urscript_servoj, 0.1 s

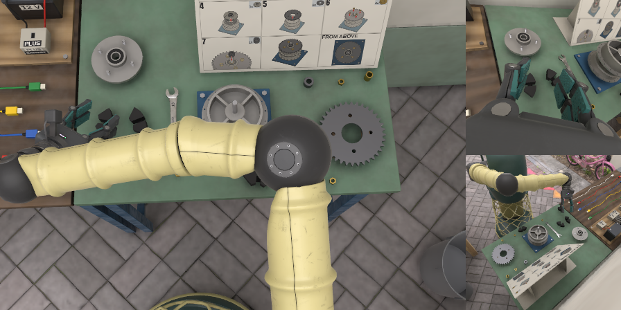R joints 114 -16 81 102 69 102 128, 550 356 108, 77 -16 -62, -20 -98 0, 57. Torso joints 509. Camera 310 -22 1115, 25 8 -97, 31 -95 0
servoj([1.9916, -0.2813, 1.4107, 1.7838, 1.2072, 1.7811, 2.2299])
rq_move(126)
set_torso([0.509])

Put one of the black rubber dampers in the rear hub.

servoj([1.9888, -0.3245, 1.4030, 1.7214, 1.2450, 1.7824, 2.2482])
set_torso([0.508])
